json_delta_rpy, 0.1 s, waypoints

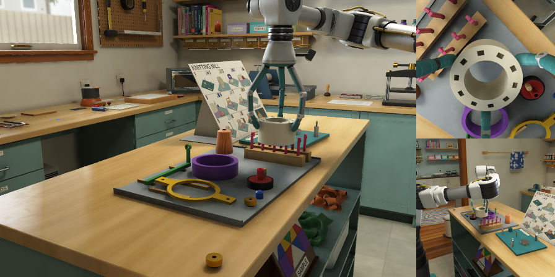R 493 -154 128, 1 0 -100, -8 100 0, 88, tips 0 -50 199, 44 26 199, -43 25 199. Camera 278 780 311, 39 -89 -23, -92 -40 -1

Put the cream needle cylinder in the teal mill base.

{"arm": {"position": {"x": 6.1, "y": -73.2, "z": 17.8}, "rotation": {"roll": -0.3, "pitch": 0.6, "yaw": -0.1}, "grip": 0.42, "thumb": {"thumb_x": 0.0, "thumb_y": 16.1, "thumb_z": -1.8}, "index": {"index_x": -22.0, "index_y": -13.4, "index_z": -3.0}, "middle": {"middle_x": 22.2, "middle_y": -13.6, "middle_z": -3.9}}}
